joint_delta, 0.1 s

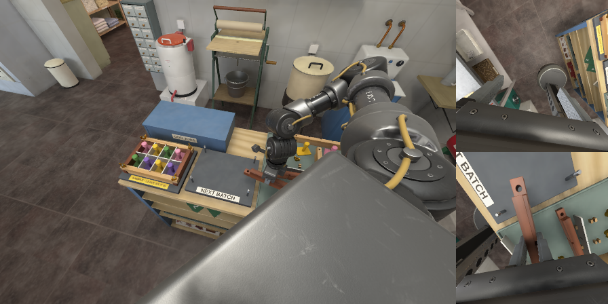R joints 77 66 -114 136 -67 -29 -52, 288 -378 980, 0 0 -100, 45 -89 0, 20. L joints -15 134 20 108 -74 39 128, 417 481 1358, 0 0 -100, 0 -100 0, 110. Torso joints 919. Base. Head -36 53. Camera 114 -44 1606, 49 -36 -80, -59 -81 0

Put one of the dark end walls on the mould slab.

R535404500440491548688480 L500500500499500501499500 B500500500
